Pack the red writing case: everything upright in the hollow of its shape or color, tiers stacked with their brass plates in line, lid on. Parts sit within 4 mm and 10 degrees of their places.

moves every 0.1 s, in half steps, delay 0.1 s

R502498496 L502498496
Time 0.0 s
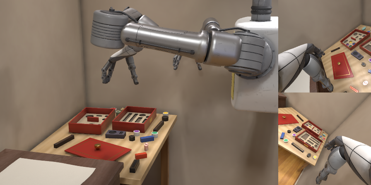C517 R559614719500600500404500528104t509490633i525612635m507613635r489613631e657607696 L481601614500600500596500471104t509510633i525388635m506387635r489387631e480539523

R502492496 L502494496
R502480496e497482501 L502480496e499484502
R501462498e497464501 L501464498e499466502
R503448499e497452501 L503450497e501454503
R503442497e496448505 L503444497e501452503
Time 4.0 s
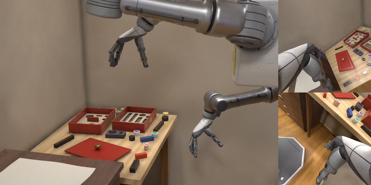C517 R575694643531595493405531502104t509490633i525612635m507613635r489613631e668617647 L491580596500600500596500471104t509510633i525388635m506387635r489387631e479516511

R510490450512480533500
R507488468508486523500
R504492484504492512500
hold
R501498498499500502500
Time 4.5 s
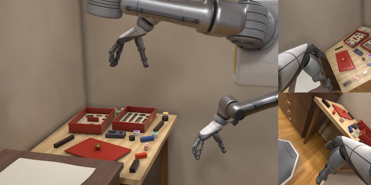C517 R576693636514599502401514492104t509490633i525612635m507613635r489613631e676613639 L491580596500600500596500471104t509510633i525388635m506387635r489387631e479516510

hold
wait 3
L503498497
R503498499 L503496497
L503496497
hold
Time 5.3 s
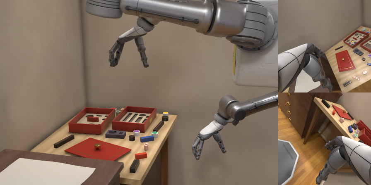C517 R576693636513599502401514493104t509490633i525612635m507613635r489613631e676612639 L491579596500600500596500471104t509510633i525388635m506387635r489387631e479516510

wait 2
B501499497
B505497489
B511494478
B517490465
L498502506500500500500 B523486454
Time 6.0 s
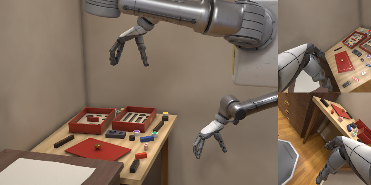C517 R577692639513599502401513497104t509490633i525612635m507613635r489613631e677613638 L491579602500600500594500467104t509510633i525388635m506387635r489387631e473516521

B527483444
R501500503 B531480435
B534478428
B537477423
B538475419
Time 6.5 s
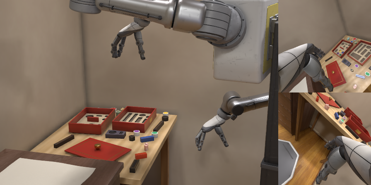C517 R585692662513599498403514522104t509490633i525612635m507613635r489613631e682613636 L492580648500600500583500445104t509510633i525388635m506387635r489387631e456516570

L503498499 B538474418
B538475419
B537476421
B535477426
B532479433
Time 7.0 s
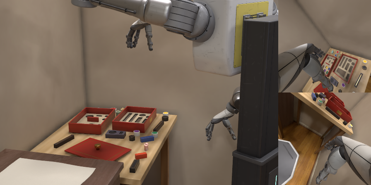C517 R600693683512599494412514546104t509490633i525612635m507613635r489613631e687612632 L506580694500600500566500425104t509510633i525388635m506387635r489387631e452516633

B529482440
B524486450
B519489461
B513492473
B507496485
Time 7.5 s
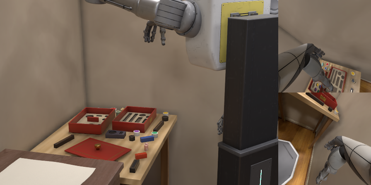C517 R613693695511599492422514561104t509490633i525612635m507613635r489613631e689612629 L523580723500600500551500414104t509510633i525388635m506387635r489387631e457516669

hold
hold
hold
hold
hold
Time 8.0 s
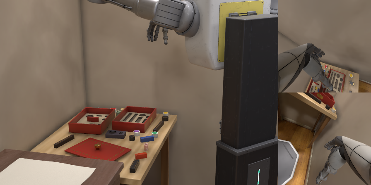C517 R614692695511599492423513563104t509490633i525612635m507613635r489613631e689612628 L525579724500600500550500413104t509510633i525388635m506387635r489387631e457516670

hold
hold
hold
L500498496
Li499500500m500507500r500502500
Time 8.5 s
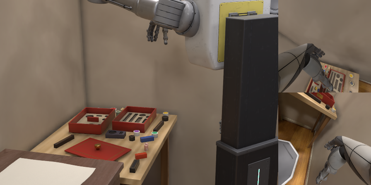C517 R614692696511599492423514563104t509490633i525612635m507613635r489613631e689612629 L525580724500600500550500413104t509510633i525388635m506387635r489387631e457516671

Li496500500m499528494r499521500
Li493500500m499554474r499555485
Li493500500m500555451r500563458
Lr501544444
Lr502516457
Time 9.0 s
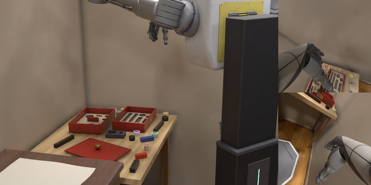C517 R614692696511599492423514563104t509490633i525612635m507613635r489613631e689612629 L525580724500600500550500413074t509510633i517388634m506451591r488455592e457516671

Lm501503492
Lm501500494r501500494
hold
hold
L507504494498500495500
